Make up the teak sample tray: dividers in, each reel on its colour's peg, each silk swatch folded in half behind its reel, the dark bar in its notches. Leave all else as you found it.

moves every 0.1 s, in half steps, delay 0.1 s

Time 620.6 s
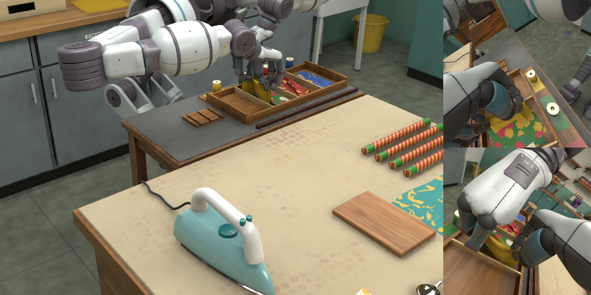C531 R536683653515598511578482560000t521550652i531567654m506564652e406638583 L520683674509598516579484559000t522450652i530432654m507435652e612612761

R481518486 L481516486
R481516486 L481516486
R483514486 L483516486
R483514486 L483514488
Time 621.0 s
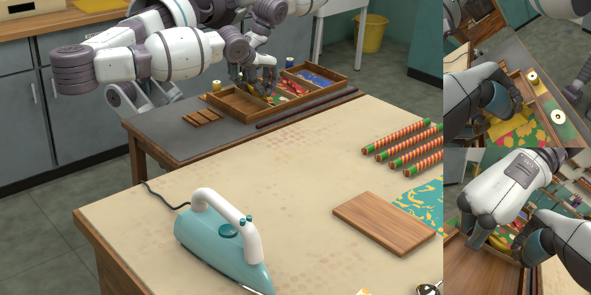C531 R532687650515598511578482560000t521550652i531567654m506564652e400641585 L516686671509598516579483559000t522450652i530432654m507435652e611613755

R483512486 L483512488
R483512488 L483512486
R483510488 L483512486
R483510488 L483510488e491498476
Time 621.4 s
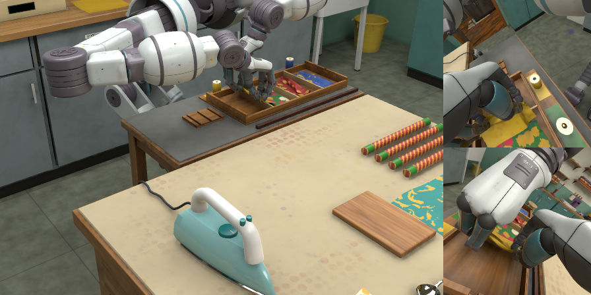C531 R529689647515598511578482560000t521550652i531567654m506564652e395644587 L512689668509598515579484559000t522450652i530432654m507435652e609614750

R485510487 L485508489e491494481
R485508487 L485508489e491494481
R487506489 L487506489
R487506489 L487506489
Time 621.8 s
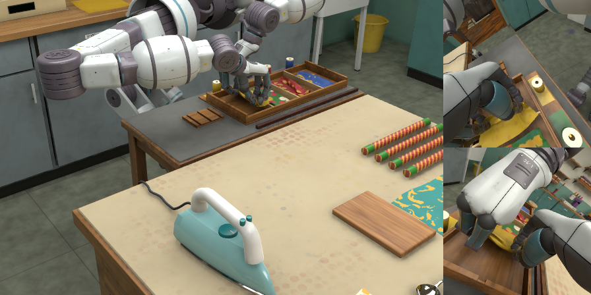C531 R525691645515598511578482560000t521550652i531567654m506564652e391646589 L509691666509598515579483559000t522450652i530432654m507435652e608612746

R488506490 L488506490
R488504490 L488504490
R488502490 L488502490
R488502490 L488502492
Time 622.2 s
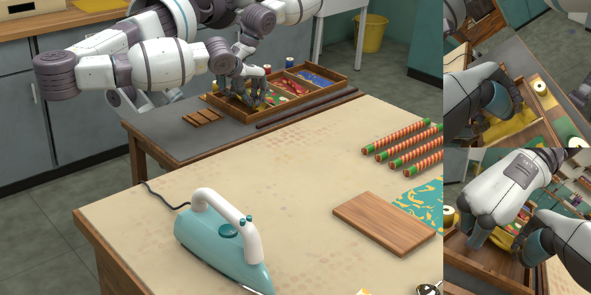C531 R523692643515598511578482560000t521550652i531567654m506564652e387647591 L506692663509598515579484559000t522450652i530432654m507435652e606613742

R488502490 L488502492
R490504493 L490504493
R493502496 L494502494
R497502497 L497502497
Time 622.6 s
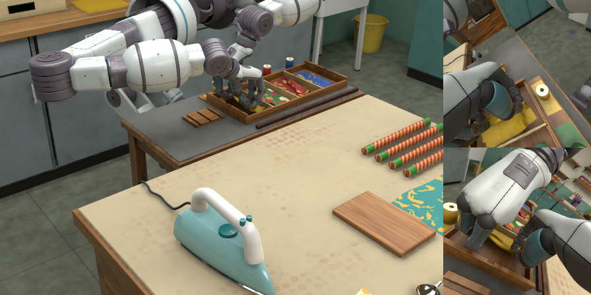C531 R521693641515598511578482560000t521550652i531567654m506564652e385649592 L504692662509598515579484559000t522450652i530432654m507435652e605613740

hold
hold
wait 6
R498500499499500504500 L500500500499500502500
R497500497496500505500 L498500499499500504500
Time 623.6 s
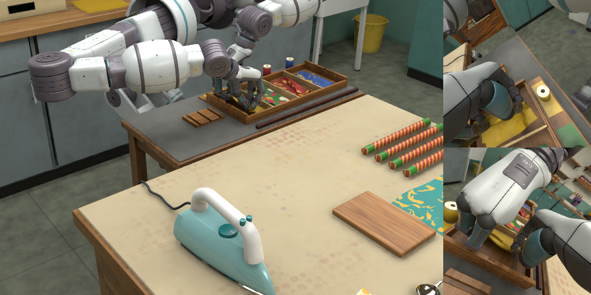C531 R520693641514598511578482560000t521550652i531567654m506564652e385649592 L504692662509598515579484559000t522450652i530432654m507435652e605613740

R497500495494500506500 L500500500497500503500
R497500495494500506500 L500500500497500503500
R495500496496500507500 L500500500497500503500
R497500497496500507500 L498500499496500505500
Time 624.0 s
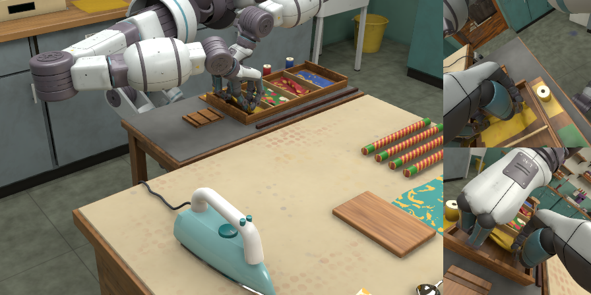C531 R519693640510599507579488560000t521550652i531567654m506564652e387648591 L504692661506599513579487560000t522450652i530432654m507435652e607615741

R497500497494500506500
R497500497494500506500 L498502499499498504500
Le503498505
L500500500499500502500
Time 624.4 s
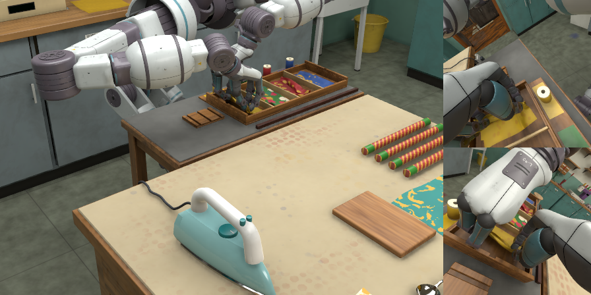C531 R518693639505600504579493561000t521550652i531567654m506564652e388647590 L503692661503599512579490560000t522450652i530432654m507435652e607616742

hold
hold
hold
R502502501 L500502500
R502504501 L502504501
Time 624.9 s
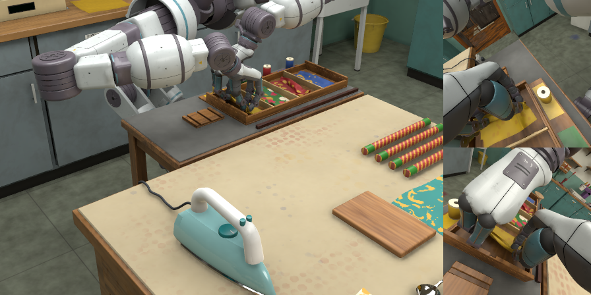C531 R518693639505600504579494561000t521550652i531567654m506564652e389647590 L503692661503599512579490560000t522450652i530432654m507435652e607616742

R502504501 L502506501
R502504501501500498500 L502506501
R501506503
R501506503503500499500 L500504500
